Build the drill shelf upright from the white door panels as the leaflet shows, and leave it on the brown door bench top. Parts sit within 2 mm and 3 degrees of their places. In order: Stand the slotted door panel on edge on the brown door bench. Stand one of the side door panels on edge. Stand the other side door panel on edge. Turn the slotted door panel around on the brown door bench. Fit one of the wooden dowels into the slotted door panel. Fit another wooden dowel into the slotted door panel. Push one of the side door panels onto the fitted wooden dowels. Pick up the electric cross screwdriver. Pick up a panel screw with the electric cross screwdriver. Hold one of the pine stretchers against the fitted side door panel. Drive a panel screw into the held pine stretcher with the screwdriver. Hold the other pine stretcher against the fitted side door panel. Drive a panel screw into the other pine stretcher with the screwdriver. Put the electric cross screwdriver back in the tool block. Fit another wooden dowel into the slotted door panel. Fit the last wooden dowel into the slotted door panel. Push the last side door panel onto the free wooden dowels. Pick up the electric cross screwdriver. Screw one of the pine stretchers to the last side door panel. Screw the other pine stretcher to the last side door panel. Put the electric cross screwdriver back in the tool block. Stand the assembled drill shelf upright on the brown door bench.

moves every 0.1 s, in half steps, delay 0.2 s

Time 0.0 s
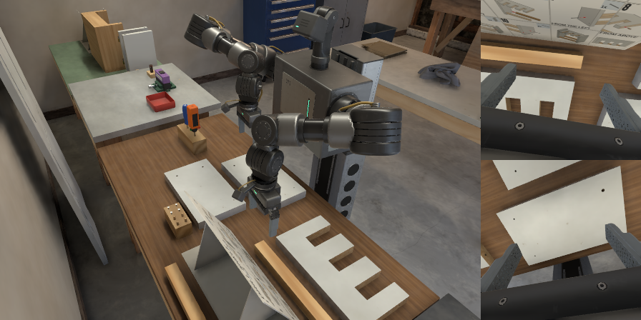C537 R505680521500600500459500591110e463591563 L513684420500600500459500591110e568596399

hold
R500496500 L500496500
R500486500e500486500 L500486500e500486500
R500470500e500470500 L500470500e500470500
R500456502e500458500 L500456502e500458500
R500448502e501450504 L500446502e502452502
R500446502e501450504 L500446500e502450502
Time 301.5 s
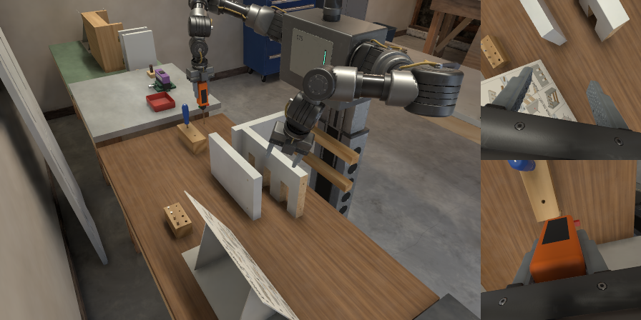C537 R455670595499600502586500550042e456578650 L527654452481593532594527478072e602583418

R453528497
R457532498
R469530500
R482526499
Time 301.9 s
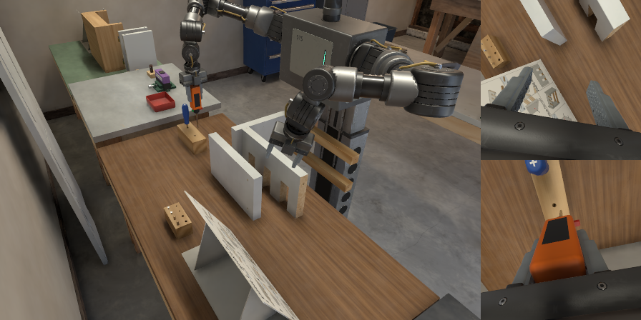C537 R446675595500600501586500551042e454581650 L527654452481593532594527478072e602583418

R494520499
R500514500
hold
hold
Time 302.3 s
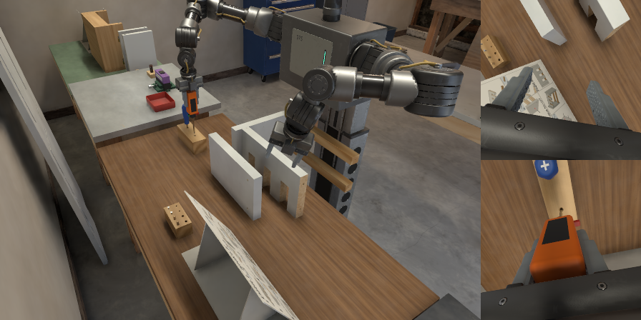C537 R443680595500600501586500551042e453585649 L527654452481593532594527478072e602583418

hold
R500500500
R500506500
R500512500
R500514500
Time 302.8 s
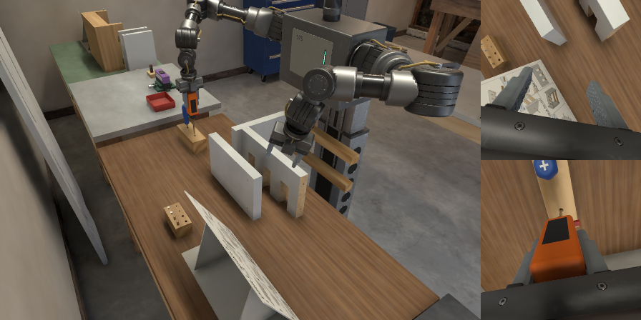C537 R443681595499600501586500551042e453586649 L527654452481593532594527478072e602583418

R502512500498500498500
R502508500
hold
hold
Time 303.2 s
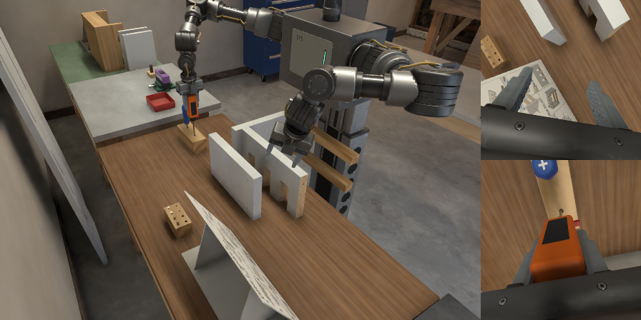C537 R443684595500600500586500551042e452587648 L527654452481593532594527478072e602583418

hold
R500506500
R500514500
R500528500
R500536500
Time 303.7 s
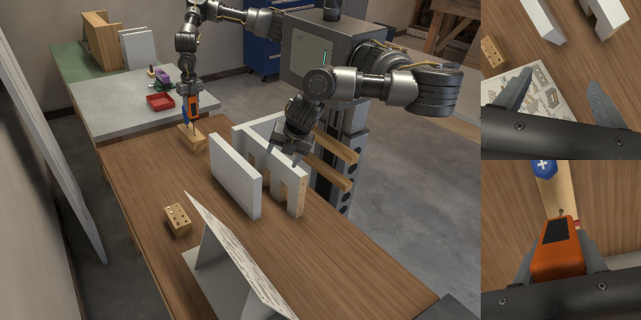C537 R443685595500600500586500551042e452588649 L527654452481593532594527478072e602583418

R502542502e495536493
R500540500e495536497
R502532500
R500524500
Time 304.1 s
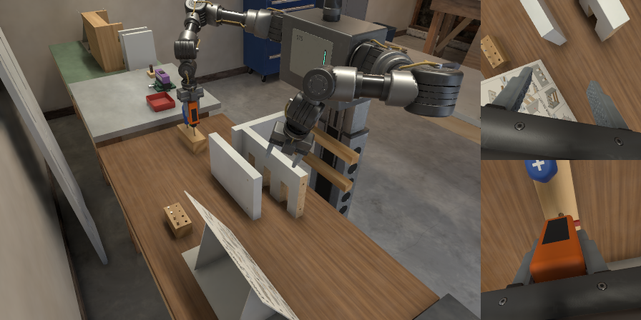C537 R443693595500600500586500551042e451593647 L527654452481593532594527478072e602583418

R502514500
R500506500500500500506
R500500500
R500500500500500500535
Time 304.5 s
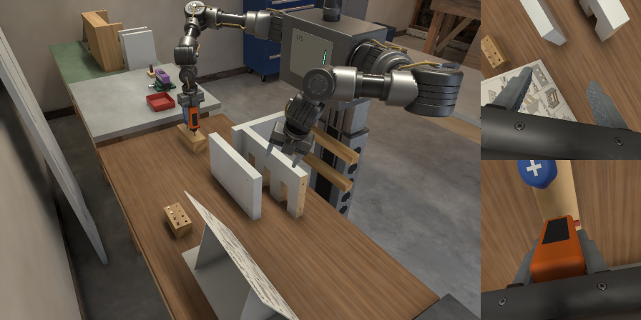C537 R443698595500600500586500551042e451598647 L527654452481593532594527478072e602583418

hold
hold
hold
hold
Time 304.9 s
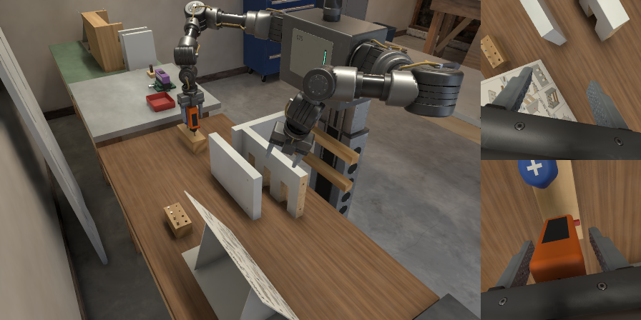C537 R443698595500600500586500551077e451598647 L527654452481593532594527478072e602583418

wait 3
R502486502 L486508503496502501500
R502468502 L470518504491506504500
R500442502 L446532506483512505500
R501424504500498500500 L424544508477516508500
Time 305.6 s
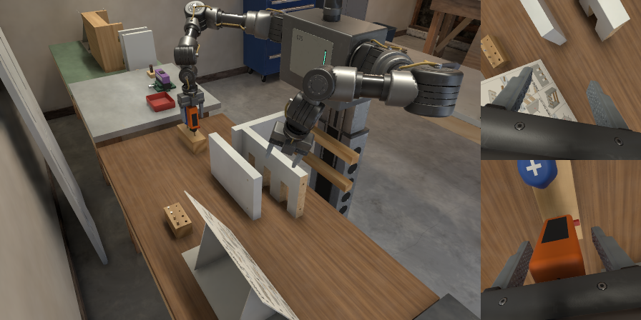C537 R443698595500600500586500551077e451597647 L527654452481593532594527478072e601583418

R503414504 L405558512471522510500
R503416504 L391564515468524512493
R503432504 L383568514464524513500e374514542
R501452504 L381568514464524515482e377518550
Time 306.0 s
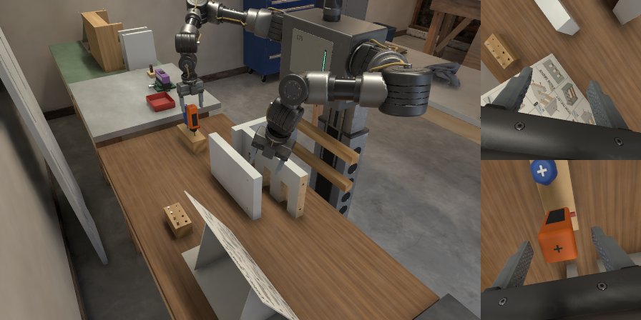C537 R444683595500600499585501552077e453590651 L513663454479596520589528463072e584584420

R500476502 L381568514462526515500
R500492500 L381566514462526515486
L381566514464524513500
L381566514464524513486
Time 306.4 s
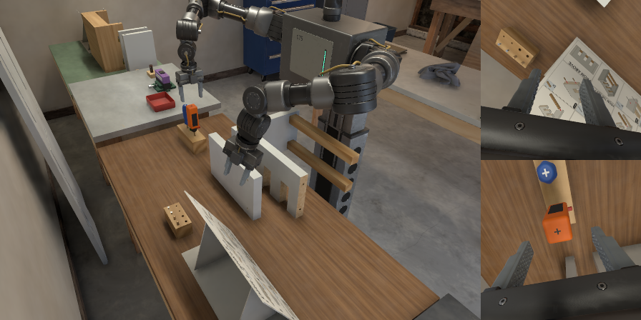C537 R444673596500600499585501552077e454584653 L489677457472596501578524442051e560588430

L381564516464526515500
L381564516462526515500
L393556514466522515500
L407548514472520511500
